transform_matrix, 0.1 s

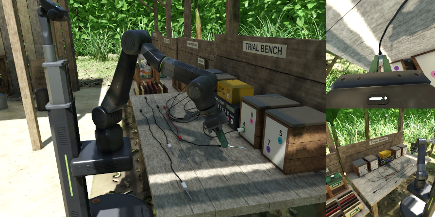R 506 -472 95, 39 -17 -91, 41 91 0, 12. Base. Camera 153 -1291 512, 15 94 -30, 99 -16 -3
matrix: -0.828 0.407 0.386 0.506 0.370 0.913 -0.170 -0.472 -0.421 0.002 -0.907 0.095; gripper: 0.012
base: 0.000 0.000 0.000

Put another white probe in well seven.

matrix: -0.896 0.157 0.416 0.535 0.143 0.988 -0.063 -0.471 -0.421 0.003 -0.907 0.085; gripper: 0.000
